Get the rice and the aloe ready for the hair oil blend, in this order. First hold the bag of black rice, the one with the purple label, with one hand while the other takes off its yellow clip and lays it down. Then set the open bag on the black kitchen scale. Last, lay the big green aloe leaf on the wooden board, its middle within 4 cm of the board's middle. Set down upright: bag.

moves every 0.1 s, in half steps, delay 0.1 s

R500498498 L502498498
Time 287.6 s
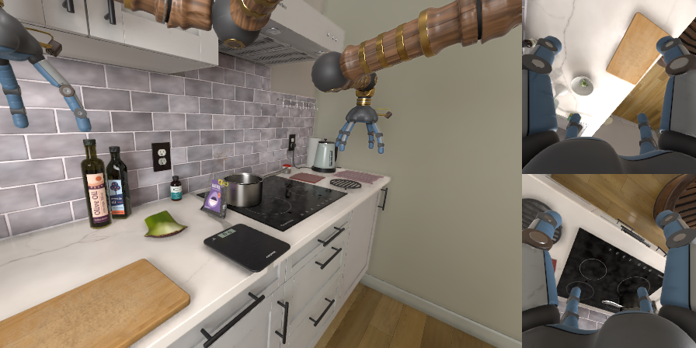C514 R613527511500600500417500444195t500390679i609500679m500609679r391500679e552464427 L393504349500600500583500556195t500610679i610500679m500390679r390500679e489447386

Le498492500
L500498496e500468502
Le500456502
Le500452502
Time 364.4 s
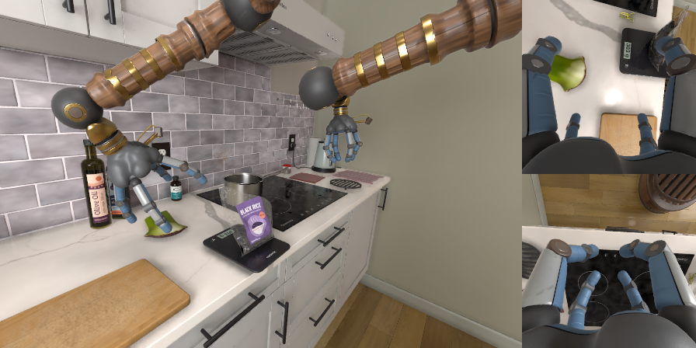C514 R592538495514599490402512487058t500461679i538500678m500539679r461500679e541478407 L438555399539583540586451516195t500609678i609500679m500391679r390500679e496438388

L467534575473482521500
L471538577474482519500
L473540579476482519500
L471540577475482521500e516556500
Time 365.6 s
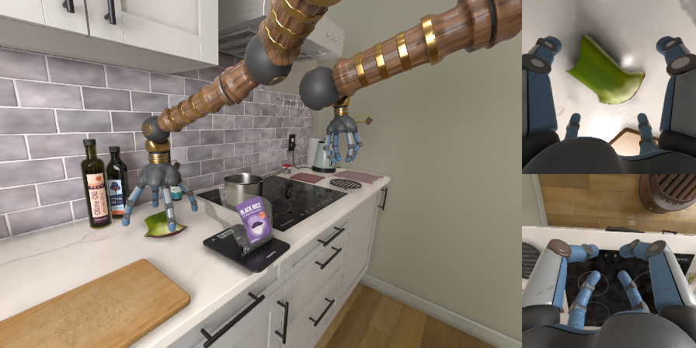C514 R593538496514599490402512487058t500461679i538500678m500539679r461500679e541478407 L422581431500600499581500558195t500609678i609500679m500391679r390500679e507466387

hold
hold
hold
R498498496 L498500498
L496500498
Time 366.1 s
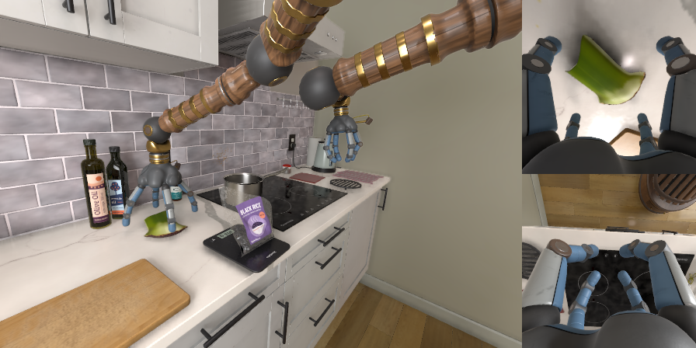C514 R593538496514599490402512487058t500461679i538500678m500539679r461500679e541478408 L422581431500600500581500558195t500609678i609500679m500391679r390500679e507466388

hold
hold
hold
L502516496t500496500i496500500m500504500r504500500
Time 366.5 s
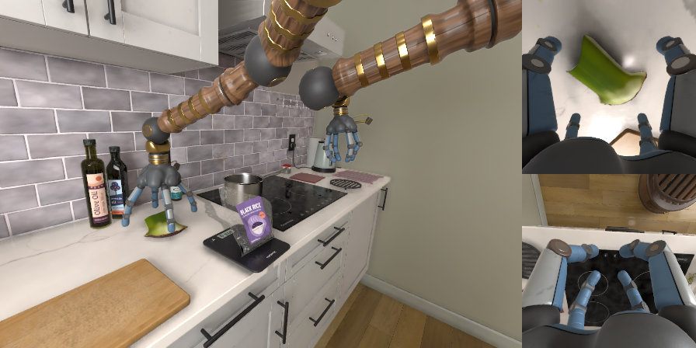C514 R592538495514599490402512487058t500461679i538500678m500539679r461500679e541478407 L421582431500600500581500558195t500609678i609500679m500391679r390500679e506466387

L502534496502502500500t500490500i490500500m500510500r509500500
L503540494t500488500i488500500m500512500r512500500
L502532496500502500500t500490500i488500500m500511500r511500500e475524487
L502520496t500493500i488500500m500511500r511500500
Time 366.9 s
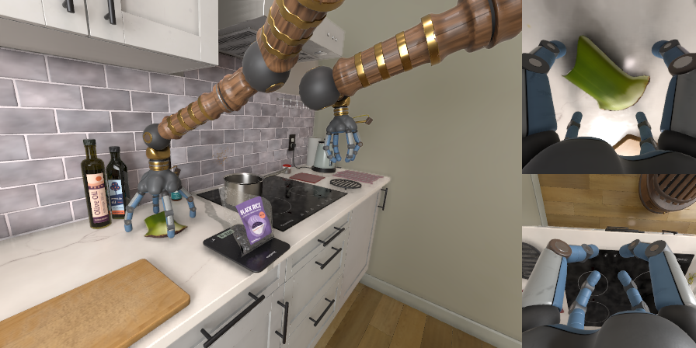C514 R593538495514599490402512487058t500461679i538500678m500539679r461500679e541478407 L422588431500600500582500558180t500600679i600500679m500400679r399500679e505470386

Lt500495500i488500500m500511500r511500500
Lt500494500i487500500m500511500r512500500
Lt500494500i487500500m500512500r512500500
Lt500492500i487500500m500512500r512500500
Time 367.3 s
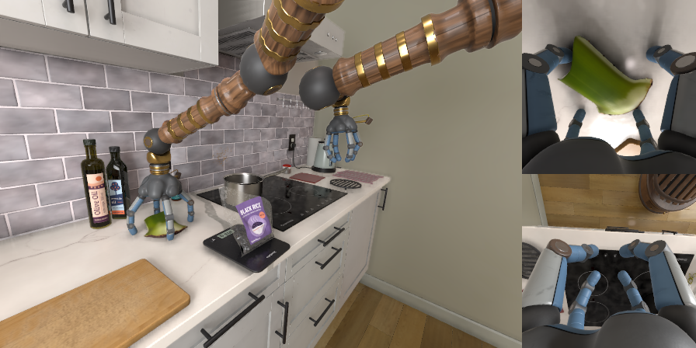C514 R593538495514599490402512487058t500461679i538500678m500539679r461500679e541478407 L422590431500600500582500557160t500592679i588500678m500412679r410500679e504471385

Lt500492500i487500500m500512500r513500500
Lt500492500i487500500m500512500r513500500
Lt500492500i498500500m500512500r501500500
Lt500491500m500512500
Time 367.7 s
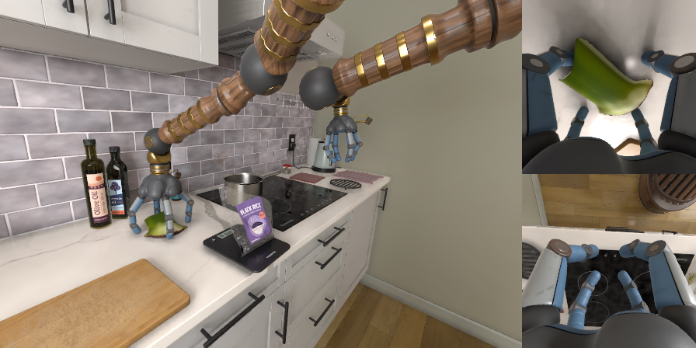C514 R592538495514599490402512487058t500461679i538500678m500539679r461500679e541478407 L422590431499600500582501557140t500583679i583500678m500423679r416500678e504471385

Lt500491500m500512500
Lt500492500m500512500
Lt500493500m500512500
Lt500491500m500512500
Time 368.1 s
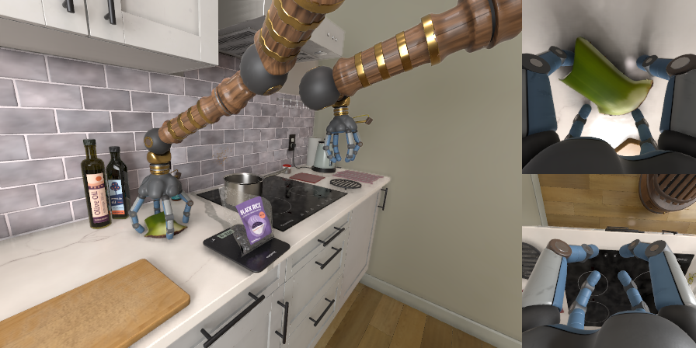C514 R593538495514599490402512487058t500461679i538500678m500539679r461500679e541478407 L422590431499600500582501557121t500574679i583500678m500433679r415500678e504471385

Lt500489500m500512500
Lt500489500i498500501m500512500
Lt500489500m500512500
Lt500488500m500512500
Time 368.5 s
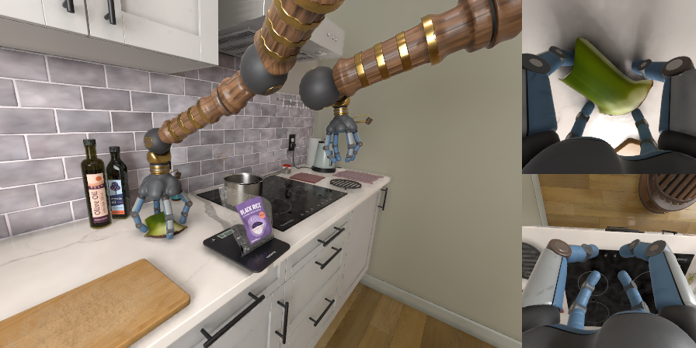C514 R593538495514599490402512487058t500461679i538500678m500539679r461500679e541478407 L422590431500600500582501557100t500564679i584500678m500444679r415500678e504471385

Lt500488500i499500500m500512500
Lt500488500m500506500
Lt500488500m500506500
Lt500489500m500507499
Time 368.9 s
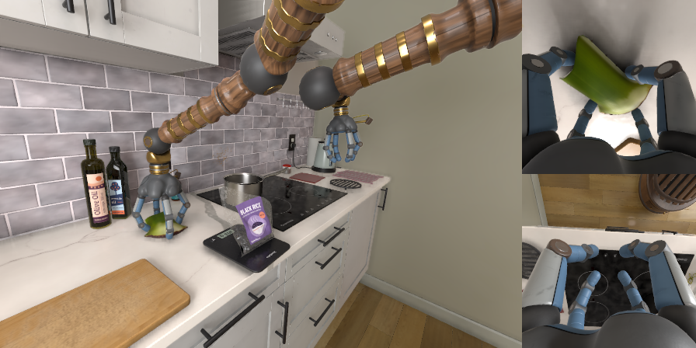C514 R592538495514599490402512487058t500461679i538500678m500539679r461500679e541478407 L421590430499600500582501557079t500551679i583500679m500453679r415500678e504471385

R500498498 Lt500497499m500503499
Lt500492497i488500500m500513496r513500501
Lt500485494i477501499m500523492r524500500
L500500496t500480493i469500498m500530489r531500499
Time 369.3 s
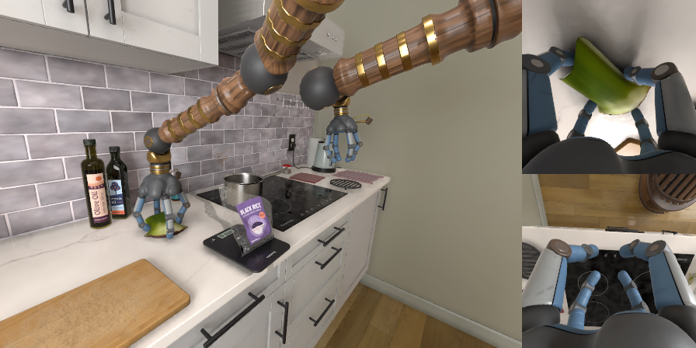C514 R593538495514599490402512487058t500461679i538500678m500539679r461500679e541478407 L422590431500600500582500557077t500548680i583500678m500451680r415500678e504471385

L503480492r530500498
L503458488i471500498
L503436476
L503428458t500498499i496500500m499504498r503500500e520454516
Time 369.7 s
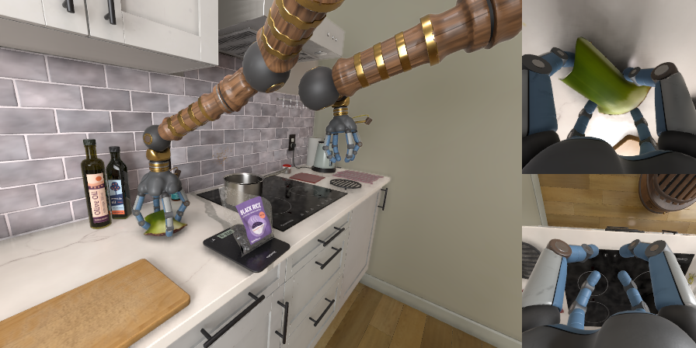C514 R592538496514599490402512487058t500461679i538500678m500539679r461500679e541478407 L422586430500600500582500557074t500546679i581500678m501453679r418500679e506469387

L505440436t500492497i486500500m499514495r513500500e516446516
L506460412t500485495i475500499m499523492r524500499e515454512
L508480398t500481493i470500498m500528489r530500498e511474507
L504492392e510488503
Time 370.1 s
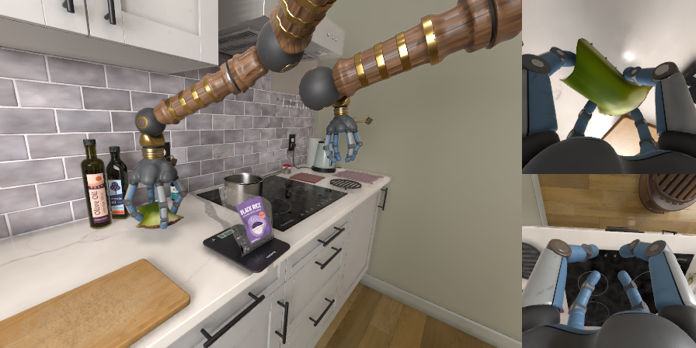C514 R593538495514599490402512487058t500461679i538500678m500539679r461500679e541478407 L423574417500600501582500557075t500547679i581500678m500452679r417500679e514457391

L507498390e506498501
L507498390e500498500
L507498390t500483494e494500499
L507498390m499527490e490502499
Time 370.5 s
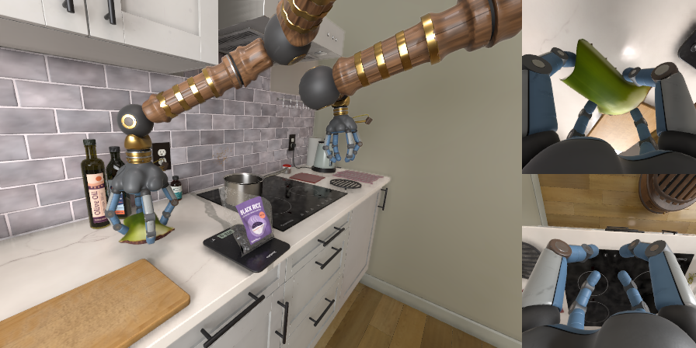C514 R592538496514599490402512487058t500461679i538500678m500539679r461500679e541477407 L424574394500600501582500557074t500546678i581500679m501453679r418500679e517453391

L507496390e484502498
L508498390e482504498
L508498390e476512495
L508496392e476512495
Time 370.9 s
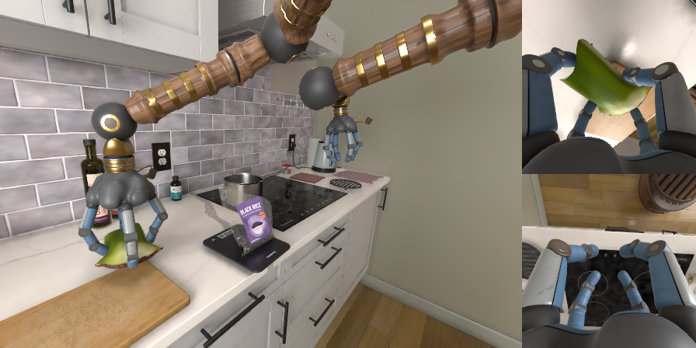C514 R592538495514599490402512487058t500461679i538500678m500539679r461500679e541478407 L426574370500600501582500557074t500546678i581500679m501453679r419500679e515453391

L506496392e469516492
L506500392e465524490
L507510406e467526490
L505522424
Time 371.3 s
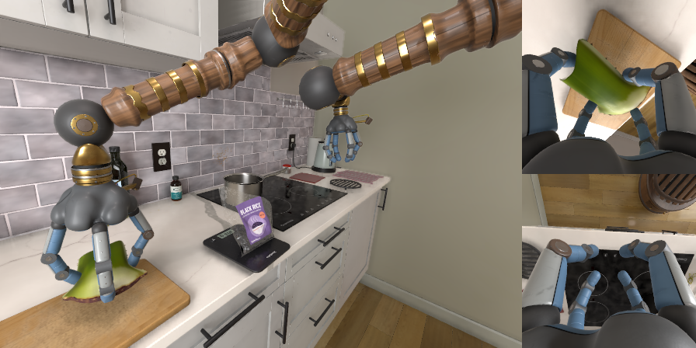C514 R592538495514599490402512487058t500461679i538500678m500539679r461500679e541478407 L427574347500600500582500557074t500546678i581500679m500453679r419500679e509456390

L504538450
L503548470
L503542488
L502528496
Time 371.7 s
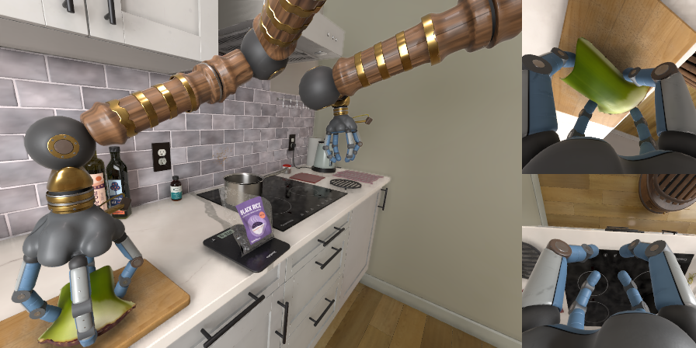C514 R592538495514599490402512487058t500461679i538500678m500539679r461500679e541478407 L428582335500600500582500557074t500546678i580500679m500453679r419500679e504464387

L502512496
L502502498
hold
hold
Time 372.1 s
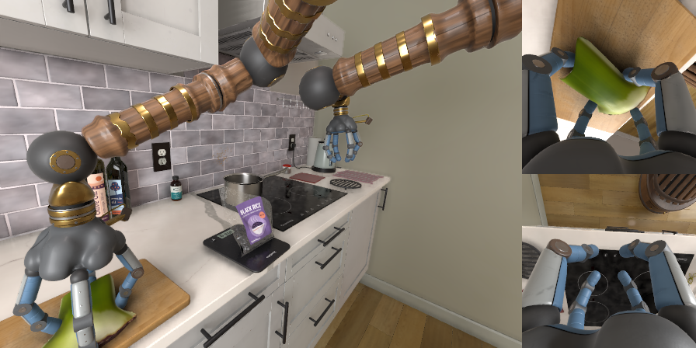C514 R592538495514599490402512487058t500461679i538500678m500539679r461500679e541478407 L428586334500600500582500557073t500546678i580500679m500453679r419500679e504467387

L500498498
hold
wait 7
Lt500490497i477500499m500518494r523500499
Lt500518504i496500502m500488503r504500502
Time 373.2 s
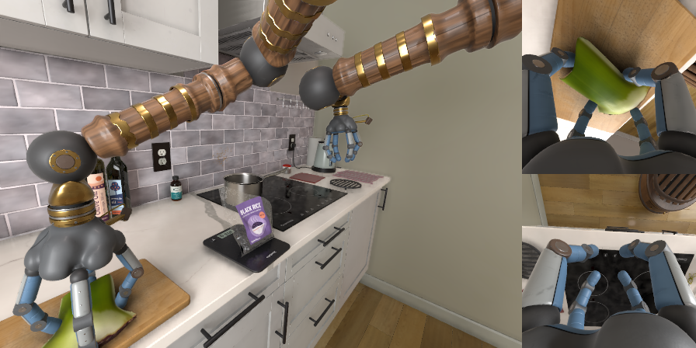C514 R592538495514599490402512487058t500461679i538500678m500539679r461500679e541478407 L428586334500600500582500557073t500546678i580500679m500453679r419500679e504467387

Lt500547503i516500501m500455502r485500501
Lt500548500i521500500m499446499r480500500
Lt500541496i521500499m499445494r480500499
Lt500521496i510500499m499462491r490500499
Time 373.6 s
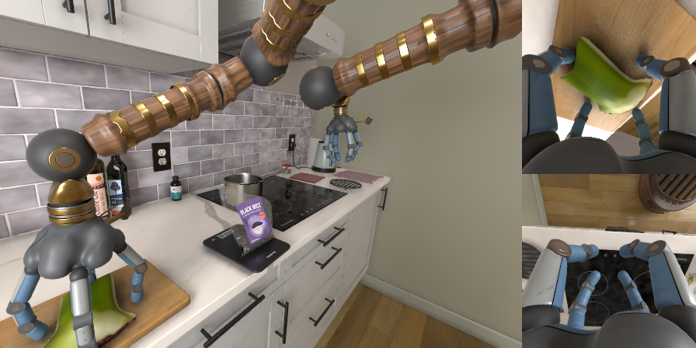C514 R592538495514599490402512487058t500461679i538500678m500539679r461500679e541478407 L428585334500600500582501557144t500585682i593500680m500422683r407500680e504466387

Lt500509498m500490497
Lt500502500m500504501r501500500
Lm500509503
Lt500498501
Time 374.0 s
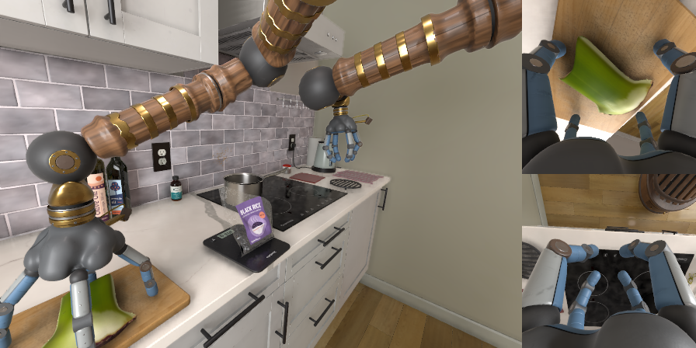C514 R592538495514599490402512487058t500461679i538500678m500539679r461500679e541478407 L428586334500600500582500557193t500604679i603500679m500392677r397500679e504467387

L502486498t500498500
L502466498
L502438498
L502414498e505446513
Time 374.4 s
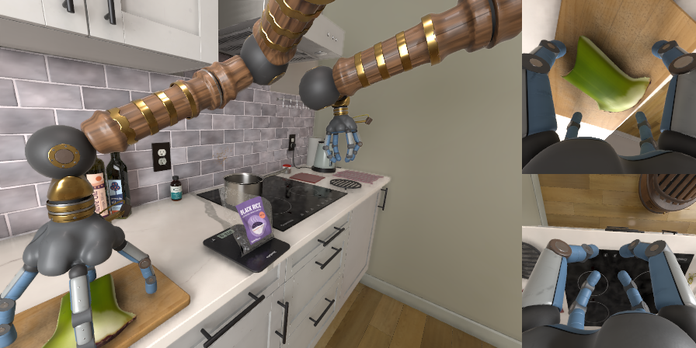C514 R592538495514599490402512487058t500461679i538500678m500539679r461500679e541478407 L428582334500600500582500557186t500602679i603500679m500397679r398500679e504465387

L502400498e505436513
L502400498e507436511
L502416498
L500440498
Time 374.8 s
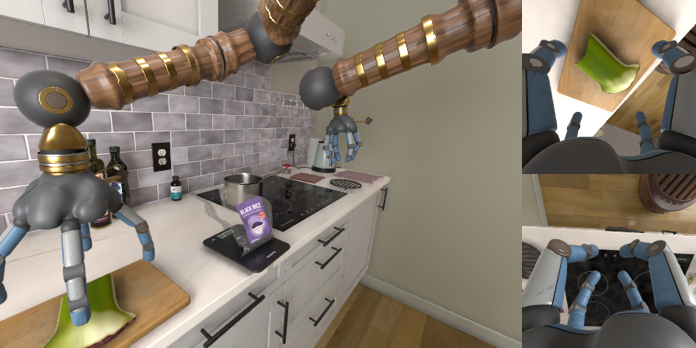C514 R592538495514599490402512487058t500461679i538500678m500539679r461500679e541478407 L428562334499600500582500557186t500602679i603500679m500397679r398500679e506452390

L500466498
L500486498
hold
hold
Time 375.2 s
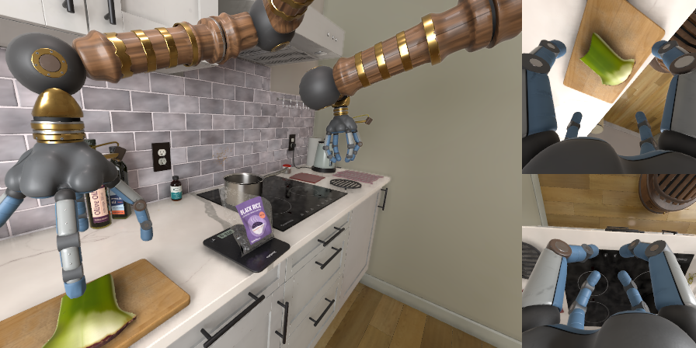C514 R592538495514599490402512487058t500461679i538500678m500539679r461500679e541478407 L428554334500600500582500557186t500602679i603500679m500397679r398500679e507447391

hold
hold
hold
hold
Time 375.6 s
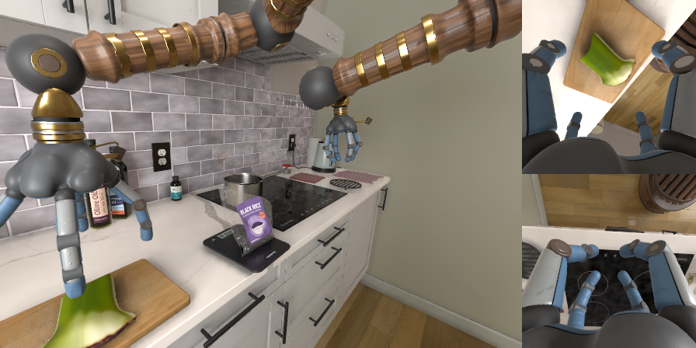C514 R592538495514599490402512487058t500461679i538500678m500539679r461500679e541478407 L428554334500600500582500557186t500602679i603500679m500397679r398500679e507447391

hold
hold
hold
hold
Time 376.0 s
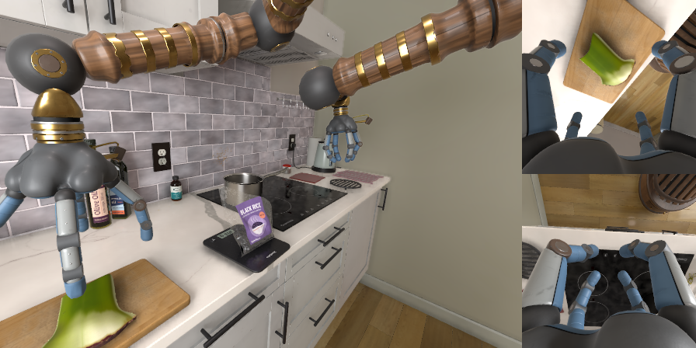C514 R592538495514599490402512487058t500461679i538500678m500539679r461500679e541478407 L428554334500600500582500557186t500602679i603500679m500397679r398500679e507447391

done
